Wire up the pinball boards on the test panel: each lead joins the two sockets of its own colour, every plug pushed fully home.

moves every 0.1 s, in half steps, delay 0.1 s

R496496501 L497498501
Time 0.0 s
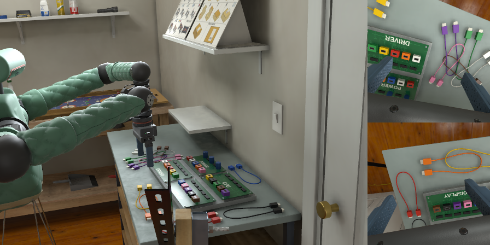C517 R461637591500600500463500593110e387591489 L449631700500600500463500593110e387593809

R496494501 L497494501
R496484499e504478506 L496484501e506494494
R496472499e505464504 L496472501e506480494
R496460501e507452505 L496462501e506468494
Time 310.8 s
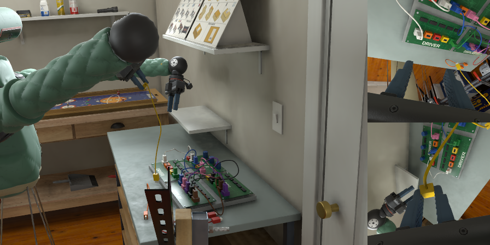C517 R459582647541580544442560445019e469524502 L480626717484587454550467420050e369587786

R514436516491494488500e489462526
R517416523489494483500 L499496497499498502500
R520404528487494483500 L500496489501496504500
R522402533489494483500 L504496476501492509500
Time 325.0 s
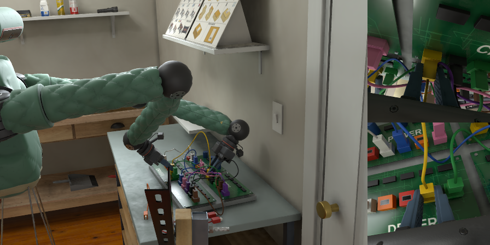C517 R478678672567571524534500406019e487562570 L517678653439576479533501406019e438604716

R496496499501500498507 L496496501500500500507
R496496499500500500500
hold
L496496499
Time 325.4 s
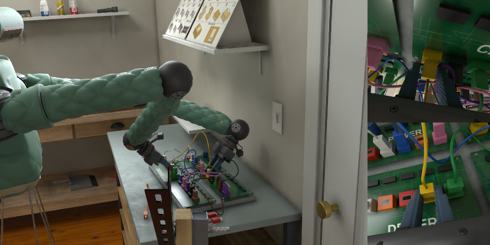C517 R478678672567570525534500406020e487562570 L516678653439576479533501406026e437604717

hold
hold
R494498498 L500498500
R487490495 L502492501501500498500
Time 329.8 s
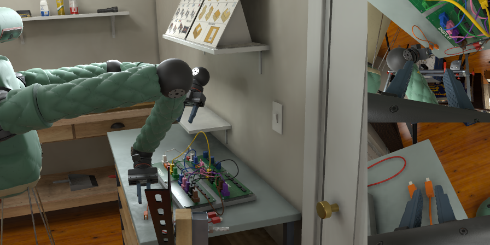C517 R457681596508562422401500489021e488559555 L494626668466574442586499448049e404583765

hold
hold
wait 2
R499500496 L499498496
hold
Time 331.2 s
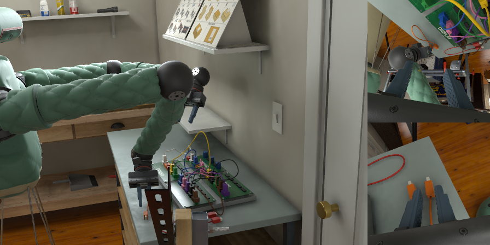C517 R457684594508564423401500489021e489561553 L494625667466574442586499448049e404583765

R502528471e507548462 Le510502489
R501520479e506542470
R500510487e504528484
R498506495 L496498499
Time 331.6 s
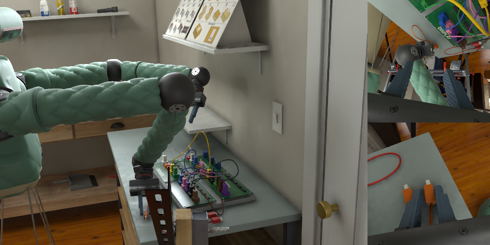C517 R458689589508564424401500489021e490568546 L494625667466574442586499448049e404582765

hold
hold
R498498499501502498479
hold
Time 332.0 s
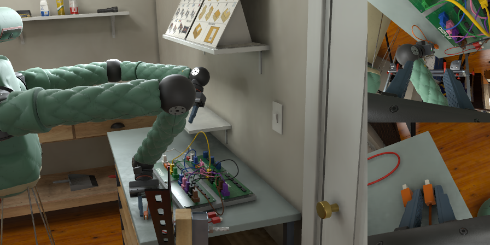C517 R458690589508564424401500490021e490569546 L494625667466574442586499448049e404582765

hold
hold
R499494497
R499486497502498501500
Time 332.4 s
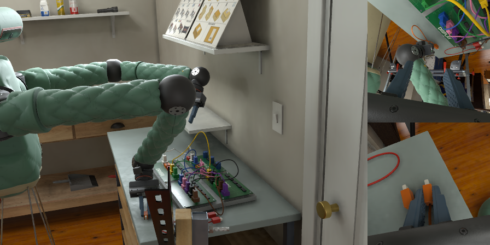C517 R458690589508564424400500490013e490569546 L494625667466574442586499448049e404582765

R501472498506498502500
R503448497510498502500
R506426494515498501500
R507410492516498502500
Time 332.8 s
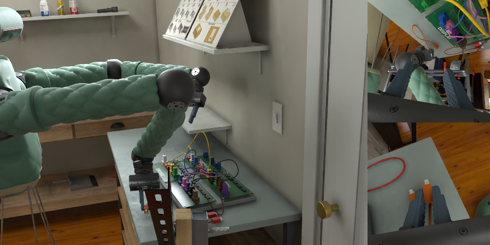C517 R459681589508568427401500489013e489564541 L494626667466574442586499448049e404582765

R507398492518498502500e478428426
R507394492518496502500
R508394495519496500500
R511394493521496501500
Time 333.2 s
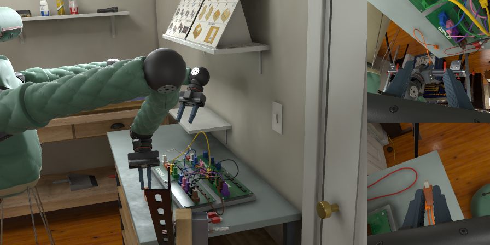C517 R461657587509579440401501486004e482544519 L494625667466574442586499448049e404582765

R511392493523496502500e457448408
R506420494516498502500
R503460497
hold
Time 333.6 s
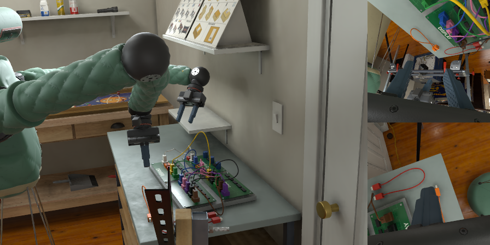C517 R463640586510586450401502484000e474535503 L494625667466574442586499448049e404582765

hold
R493508514502498501500
R484520528506496502500
R474538548508492503500
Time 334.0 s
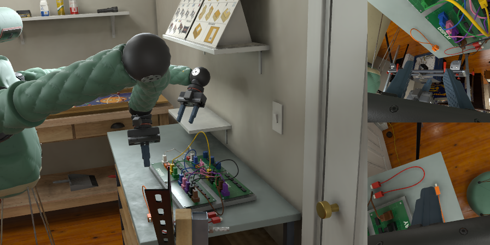C517 R462642588510587451401501483000e475536504 L494626667466574442586499448049e404582765

R471552564509490503500
R468558571511488504500e534542576
R469558569511488504500e530542577 L497498501
R468558571513488505500e527548572
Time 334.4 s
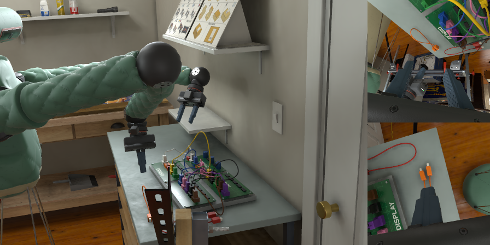C517 R456656604511591459403500474000e483545522 L494625667466574442586499448049e404582765

R469556568513488505500
R471560558510490502500
R478560543508492501500
R490562522
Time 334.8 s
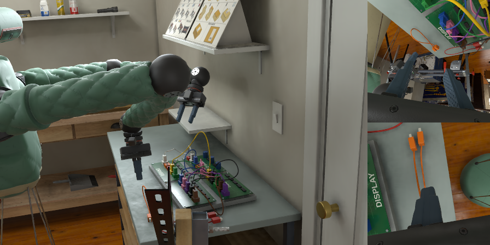C517 R450667616512593466405500468000e486552533 L494625667466574442586499448049e404582765

R496564505e511550523
R504554501e508542513
R512542502e505536508
R519526507e504522506
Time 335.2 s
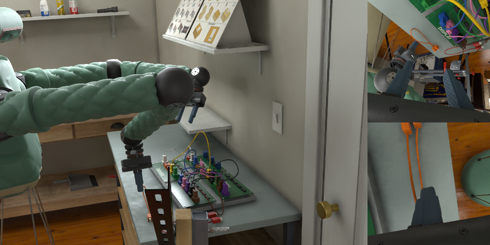C517 R451681618511594467406500467000e489562539 L494626667466574442586499448049e404582765

R524514509e502512505
R526508509
R528508510
R526506509
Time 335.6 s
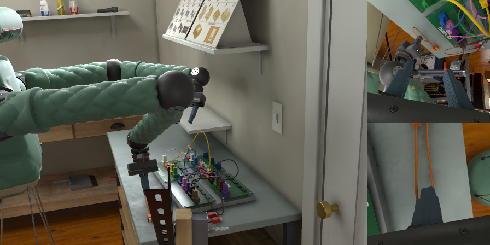C517 R457684621511594467406500467000e489565540 L494625667466574442586499448049e404582765

R526508509
R524510509
R523512508
R521510507
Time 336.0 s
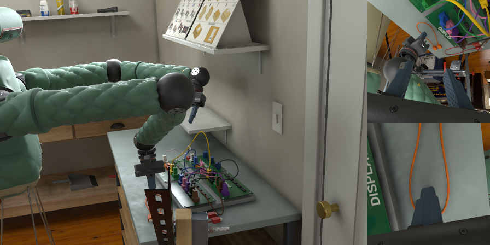C517 R463688623511594467406500467000e489567540 L494625667466574442586499448049e404582765

R521508507
R521506507e502510507
R517504506e502506507
R506496500e501504504
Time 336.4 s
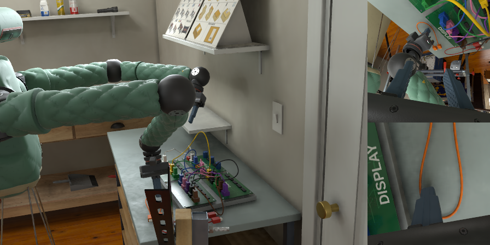C517 R467689625511594467406500467000e489568541 L494625667466574442586499448049e404582765

R495486492e500500494
R491470484e498488487
R494452476e495474477
R497442473
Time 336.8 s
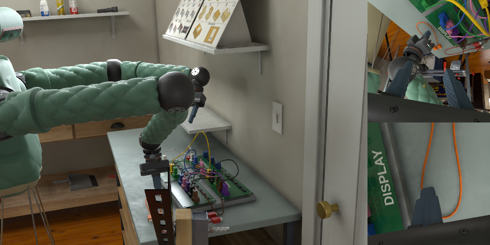C517 R467683622512594467406500467000e489563538 L494625667466574442586499448049e404582765

R501442468498500499510
R501456456491500497509
R502474441481500493516
R503490427472500490500
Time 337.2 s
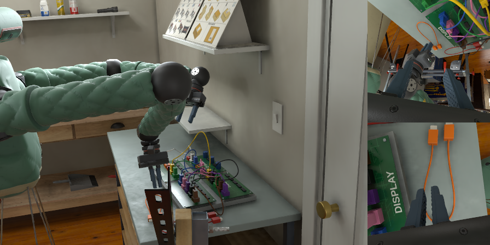C517 R467675615513592463406500466008e487558532 L494625667466574442586499448049e404582765

R503500420466500488520e504524499
R502502418466500488500e504532499
R500504417466500488505
R502500437474500491500
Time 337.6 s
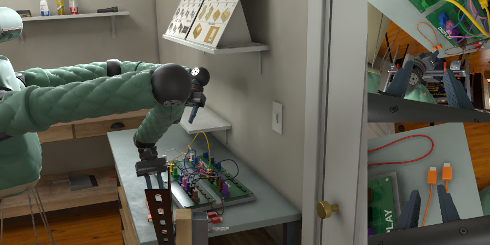C517 R468675595522577440406500466033e487558531 L494626667466574442586499448049e404582765

R500498458481500493500
R499498478489500496500
R498498493
hold
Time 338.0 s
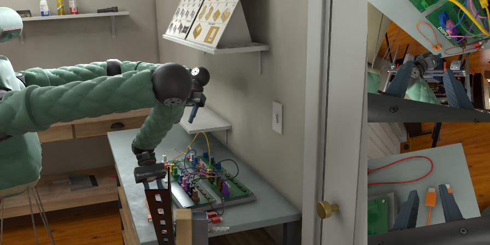C517 R469675590524571433406500466033e487558532 L494625667466574442586499448049e404582765

hold
hold
hold
R497498501
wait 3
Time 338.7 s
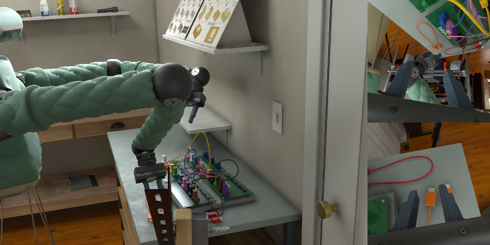C517 R469675590524570433406500466033e488558533 L494625667466574442586499448049e404582765

R494500500502504501500 L493496495500496500500
R489506500506508500497 L486496491503490499500
R480512501510514502500 L478498484505480498500
R473516503512520502500 L471498479505472498500
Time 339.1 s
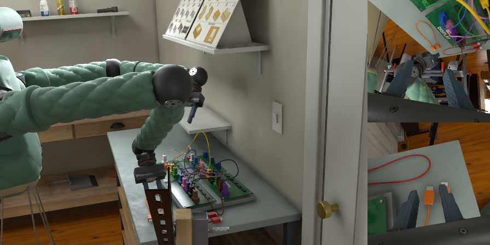C517 R467676590521572434405500470033e488559532 L492625666469574441588499453049e402582766

R471518502514522503500 L468498478503468499500
R475518504514522503500 L468498478503468499500
R480514503509518503500 L466498475503466499500
R487510502506510502500 L466498475500466500500
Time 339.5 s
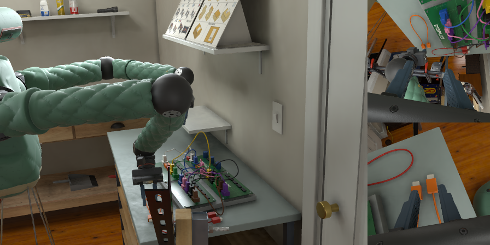C517 R461681591508579439401500487030e488566525 L485626661487577437598499479049e392579774

L466498475496466499500
L466496475496466499500
L468496478496468501500
L470496478494472500500
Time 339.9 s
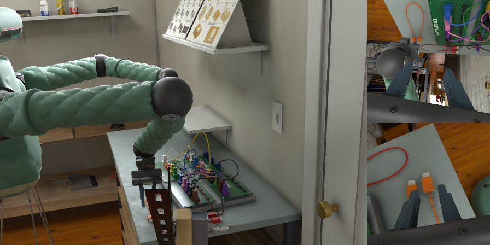C517 R461682591507580440401500489030e488567524 L478626655504575434600498505049e384577779

L478496484496478501500
L485496488497486501500
L492498493
hold
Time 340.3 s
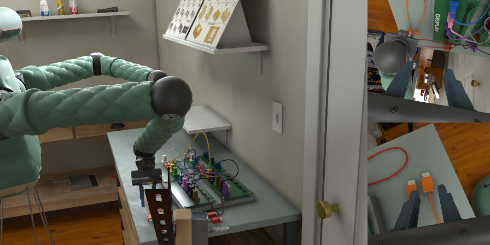C517 R461682591507580440401500489030e488567524 L475625653512573433599499516049e381575781

hold
hold
hold
L496498499
hold
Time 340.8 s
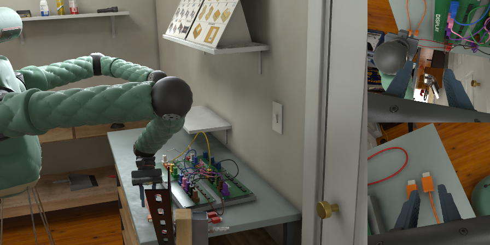C517 R461682591507580440401500489030e488567525 L474626653511573433599499516049e381576781

L498498499
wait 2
R498504493
R498510487500502500497
R501514479e499508496
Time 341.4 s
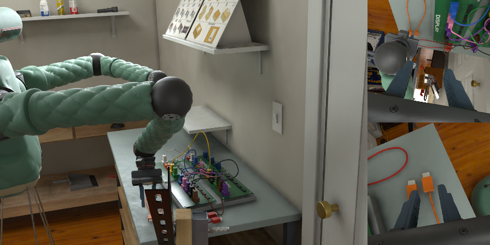C517 R461682591507580440401500489030e488567524 L474626654511573433599499516049e380576781

R503512474
R500506477
R498500482
hold
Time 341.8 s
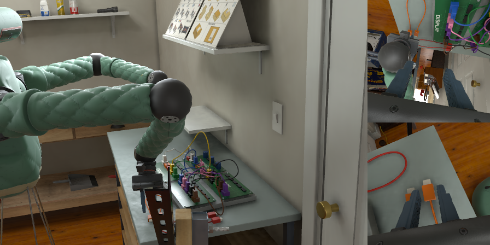C517 R461685586506580440401500490027e487568520 L474626654511573433599499516049e380576781

hold
hold
R501500498
R501504498e501524492
